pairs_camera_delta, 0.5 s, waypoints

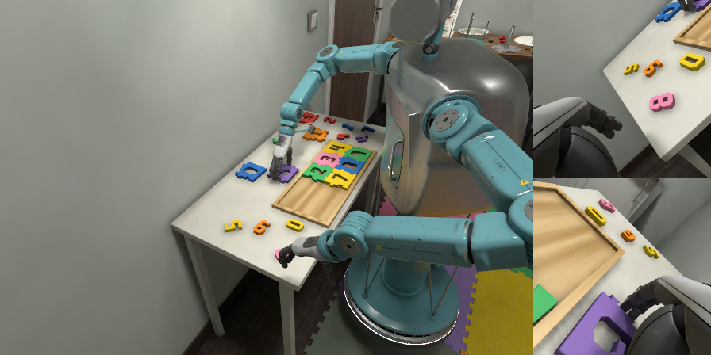R 63 -27 1262, 6 80 60, -53 53 -66, 85, tips 15 -3 124, 21 97 125, 4 98 125. L 101 224 788, 7 80 60, 84 28 -46, 96, tips 15 12 123, 21 -106 124, 4 -106 125. Base. Camera 766, -7 -79 -61

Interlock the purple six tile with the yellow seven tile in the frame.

R: position x=+8 y=-28 z=-32 grip=-4 thumb thumb_x=+0 thumb_y=+3 thumb_z=+0 index index_x=+0 index_y=-1 index_z=+0 middle middle_x=+0 middle_y=-1 middle_z=+0 | L: position x=+0 y=+0 z=+0 | base forward=-1 left=+0 turn_left=+0.0
